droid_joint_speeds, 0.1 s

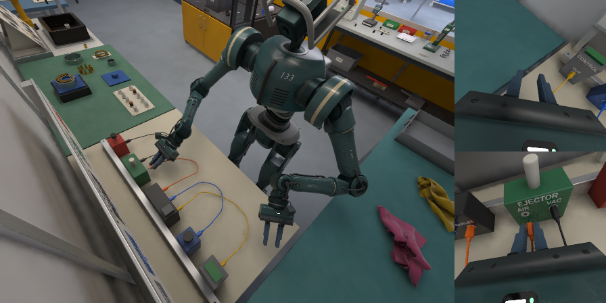R joints 22 31 -45 95 -5 -53 -124, 571 -190 53, 81 -1 -58, -1 -100 0, 15. L joints -1 47 -21 125 -10 -87 -106, 438 385 134, 62 52 -58, 64 -77 -1, 31. Torso joints 481. Base. Camera 727 365 855, -47 -40 -79, -74 66 10

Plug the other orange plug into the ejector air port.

[0.04, -0.03, -0.01, 0.00, 0.02, -0.05, -0.02, 1.00, 0.00, 0.00, 0.00, 0.01, -0.01, -0.01, 0.00, 0.72, 0.000, 0.000, 0.000, 0.00]
